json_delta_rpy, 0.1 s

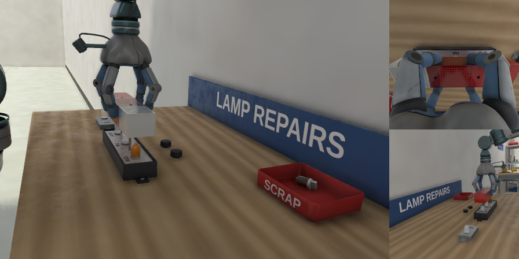R 465 -72 973, 1 0 -100, 67 74 1, 81, tips 0 -50 157, 50 0 157, 0 50 158, -51 0 157. Base. Camera 340 -815 1130, 36 90 -27, 93 -36 5

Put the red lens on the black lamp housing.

{"arm": {"position": {"x": -0.4, "y": 0.0, "z": -10.6}, "grip": 0.41}}
